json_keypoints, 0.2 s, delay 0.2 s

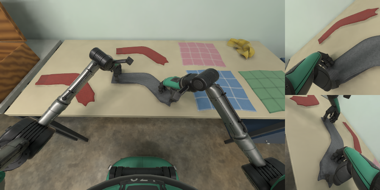R 455 -119 800, -1 0 -100, 81 59 -1, 49, tips 15 14 124, 21 79 125, 4 79 125, -12 79 122, -27 80 109. L 590 139 799, -1 0 -100, -100 -2 1, 53, tips 15 -12 124, 21 -82 125, 4 -79 125, -12 -79 122, -27 -80 110. Base. Head 0 45. Camera 156 0 1237, 57 0 -82, 0 -100 0
{"right": {"points": [455.6, -119.6, 920.5, 426.5, -139.8, 800.7, 482.6, -98.9, 800.3], "thumb": [15.3, 14.2, 124.5], "index": [21.0, 78.8, 125.3], "middle": [3.7, 78.7, 125.3], "ring": [-12.3, 78.8, 121.8], "little": [-27.2, 80.5, 109.5]}, "left": {"points": [591.0, 139.3, 918.8, 553.8, 138.6, 799.0, 626.6, 139.8, 798.5], "thumb": [14.9, -12.4, 124.2], "index": [21.3, -81.7, 124.9], "middle": [4.0, -78.7, 124.9], "ring": [-12.2, -78.7, 121.8], "little": [-27.4, -80.4, 109.5]}, "base": [0.0, 0.0, 0.000], "head": [0.001, 0.786]}

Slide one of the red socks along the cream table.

{"right": {"points": [452.7, -122.7, 919.9, 424.2, -142.5, 800.1, 479.2, -102.4, 799.7], "thumb": [15.3, 15.4, 124.6], "index": [21.0, 78.7, 125.3], "middle": [3.8, 79.2, 125.2], "ring": [-12.4, 79.0, 121.9], "little": [-27.0, 80.9, 109.4]}, "left": {"points": [591.2, 139.4, 918.4, 556.2, 138.3, 798.7, 624.7, 140.1, 798.2], "thumb": [15.0, -15.1, 124.2], "index": [21.2, -79.6, 124.9], "middle": [4.0, -78.9, 124.9], "ring": [-12.2, -78.9, 121.7], "little": [-28.0, -80.1, 109.6]}, "base": [-0.1, -0.2, 0.000]}
